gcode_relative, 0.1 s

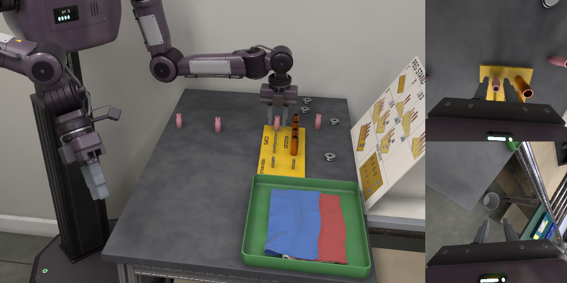R 574 -193 1003, 53 0 -85, 85 0 53, 31. L 412 484 871, 1 0 -100, 75 66 0, 33. Base. Camera 1357 -510 1604, -68 53 -51, 62 79 -1

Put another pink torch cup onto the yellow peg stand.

T2 G91 G1 X-0.1 Y-0.1 Z2.1
